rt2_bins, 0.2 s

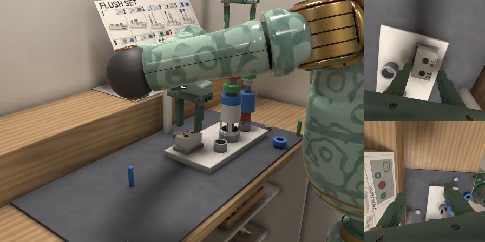R 560 -147 298, -1 0 -100, -88 -47 1, 68. L 421 187 96, 0 0 -100, 98 20 0, 47. Base. Camera -264 810 483, 70 -61 -38, -66 -75 1

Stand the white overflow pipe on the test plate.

0 128 128 128 128 128 128 97 140 124 159 128 128 150 146 128 128 128
